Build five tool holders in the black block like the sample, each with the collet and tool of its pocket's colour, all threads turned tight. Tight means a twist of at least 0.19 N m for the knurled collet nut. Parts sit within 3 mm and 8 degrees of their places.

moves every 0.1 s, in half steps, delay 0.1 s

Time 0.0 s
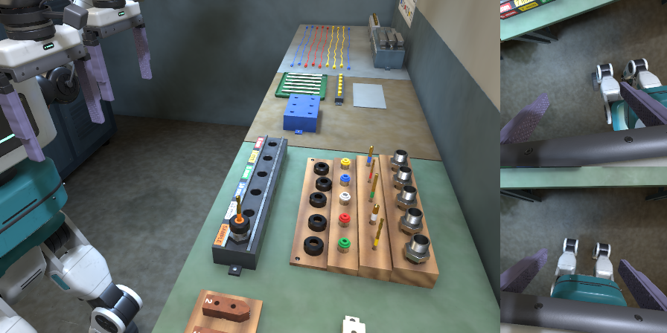C534 R418573386500600500461500408128e381518321 L427574445500600500461500408128e398525511

hold
R500494500 L500494500
R500480500e500482500 L500480500e500482500
R500466500e500464500 L500466500e500464500
R500458500e500456500 L500458500e500456500
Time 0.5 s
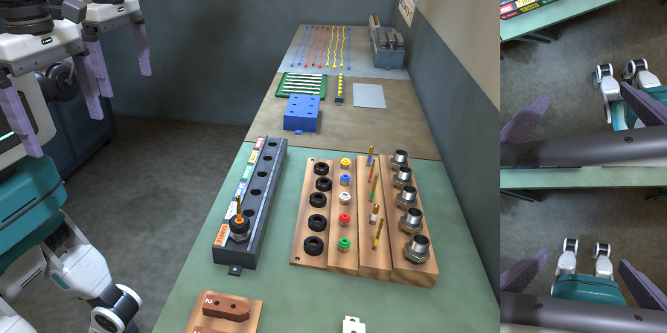C534 R418570386500600500462500408128e381517322 L427571445500600500461500408128e398524511

R500462500e501460498 L500462500e502460501
R500474500e501470498 L500474500e502470501
R500490500
hold
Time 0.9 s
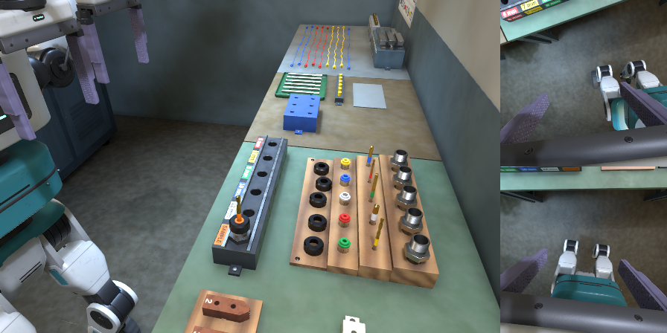C534 R418563386500600500461500408128e382508321 L427564445500600500461500408128e398516511

hold
hold
hold
B500500505
B500500516
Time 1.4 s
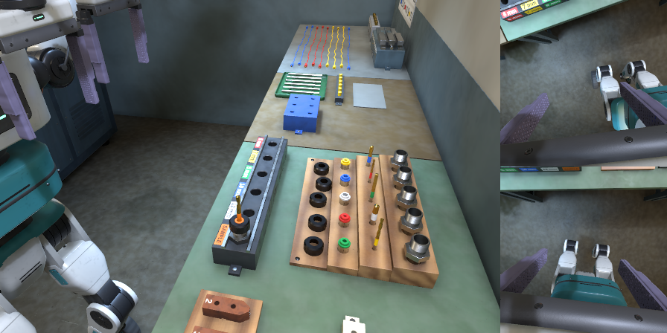C534 R418563386500600500461500408128e381508321 L427564445500600500461500408128e398516511

B500500530
B500500544
L499500502 B500500556
B500500565
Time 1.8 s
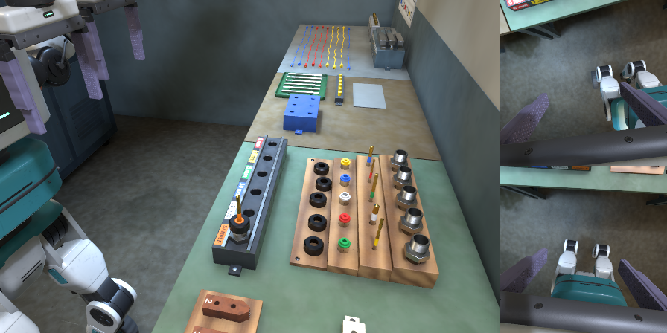C534 R419563392500600500469500405128e388508325 L424564452500600500469500405128e389515516

R501500503 L499500502 B500500570
B500500572
B500500572
B500500569
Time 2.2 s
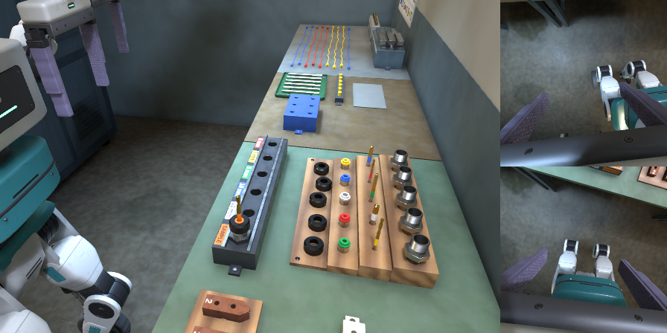C534 R420563409500600500490500401128e404508336 L412564467500600500490500401128e365516523

B500500562
B500500553
B500500542
R499500497 B500500528
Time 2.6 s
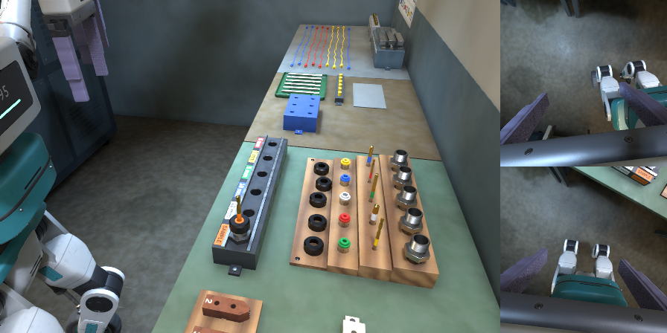C534 R417563424500600500510500401128e417508351 L397564480500600500510500401128e338516525

B500500513
L502498497 B504500503
R501500498 B514500499
B528500499
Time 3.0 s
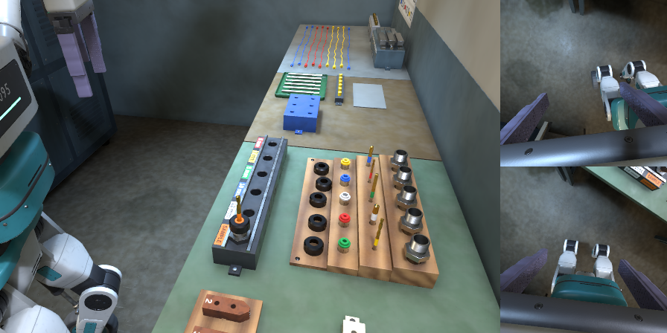C534 R416563427500600500514500401128e419508352 L394564482500600500514500401128e336516524

L506502502 B540500499
B550500499
B557500500
B562500500
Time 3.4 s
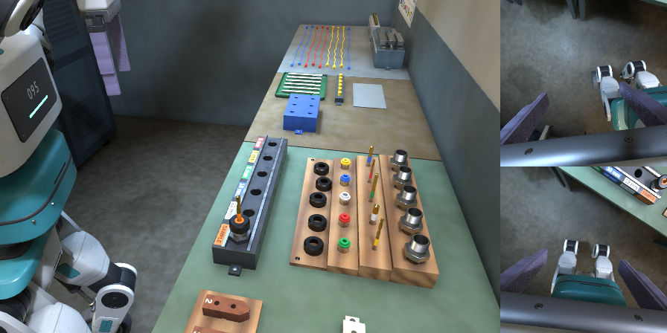C534 R432563429500600500514500401128e434508354 L411564484500600500514500401128e352515526

B563500499
B561500499
B557500499
L497500501 B550500500
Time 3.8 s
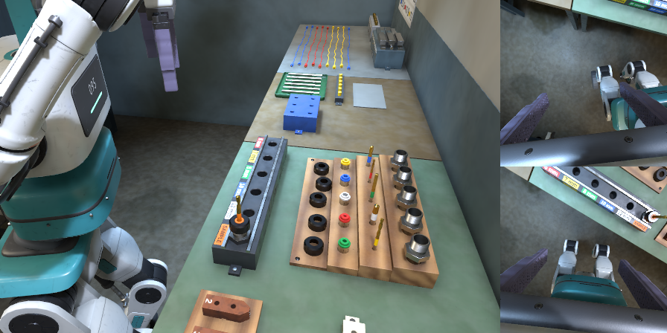C534 R460563432500600500514500401128e461508358 L438564487500600500514500401128e379515530

B541500500
B530500500
B517500499
B506500497
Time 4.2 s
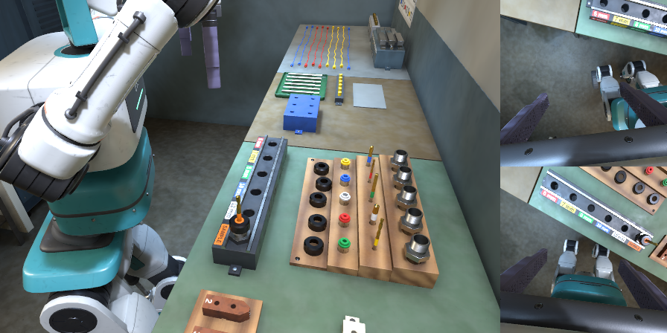C534 R479564435500600500513500401128e480508360 L457564490499600500514500401128e398515533

B501500487
B503500472
R504500498 L504500498 B507500456
B511499444
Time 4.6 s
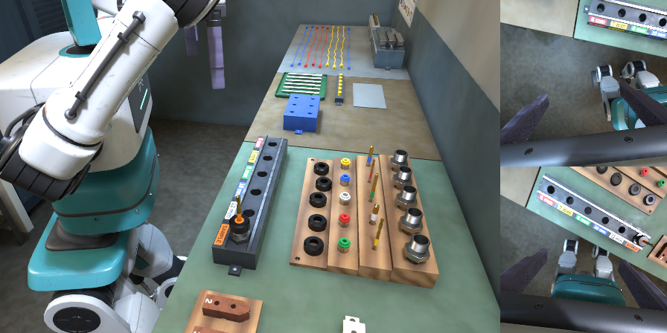C534 R480563432500600500509500400128e479508358 L461564488500600500509500400128e405515533

B512499436
B512499433
B511500434
B511500439
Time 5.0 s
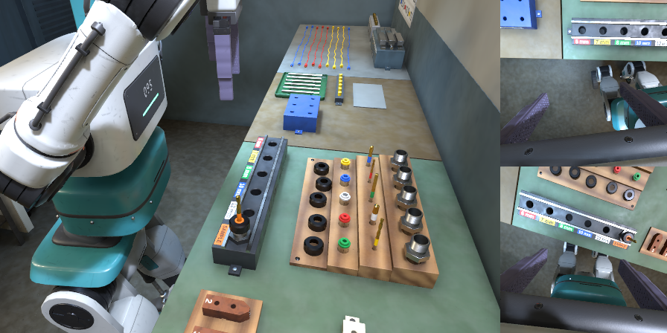C534 R488563418500600500491500400128e473508345 L480564476500600500491500400128e432515531

B509500449
B506499463
B503499480
hold
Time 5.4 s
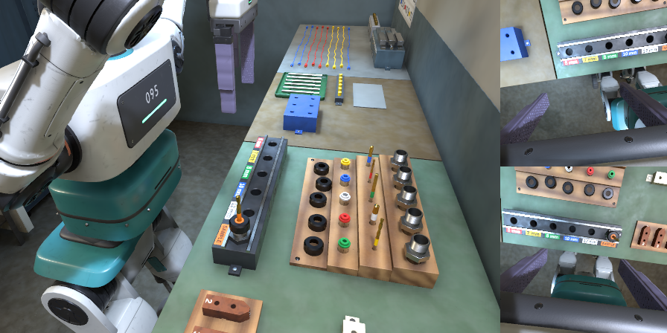C534 R492563405500600501475500403128e465508336 L493564464500600500475500403128e454515526

L498500503
R501500503
hold
hold
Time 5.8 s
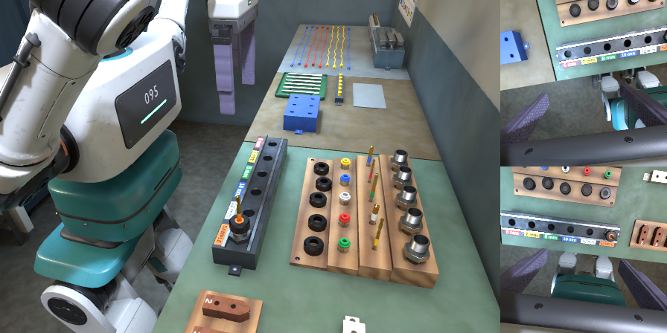C534 R492563404500600500474500403128e465508335 L493564464500600500474500403128e456515526

hold
L502500501
L505498503497498498500
L512496508492494497500
L519494515489492498500e493520517
